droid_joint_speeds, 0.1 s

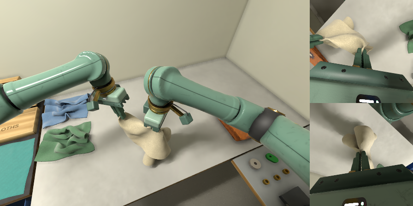R joints 57 18 -63 109 110 -138 68, 390 -41 1019, 4 6 -100, -88 48 0, 4. L joints 74 28 -78 91 118 -103 62, 457 84 1014, -13 -22 -97, 47 84 -26, 3. Torso joints 424. Base. Head -6 49. Camera 117 -8 1459, 66 -7 -75, -10 -100 0

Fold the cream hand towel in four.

[-0.13, -0.05, 0.37, -0.22, 0.16, -0.32, -0.69, 0.97, 0.05, 0.06, -0.05, 0.17, -0.11, 0.15, 0.55, 1.00, -0.003, 0.000, 0.000, 0.00, 0.00, 0.00]
